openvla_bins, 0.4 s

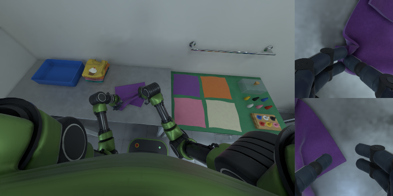R -23 16 792, 0 47 88, 69 64 -34, 31, tips 0 -25 146, 12 24 147, -12 24 147. L -233 71 811, 0 47 88, 79 -55 29, 0, tips 0 9 145, 12 -4 147, -12 -4 147. Base. Head 5 62. Camera 784, 0 -47 -88

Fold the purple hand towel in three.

131 128 128 128 128 128 64 128 128 128 128 128 128 128 128 128 131 128 128 128 128 128 0 128 128 128 128 128 128 128 128 128 128 129 129 128 128
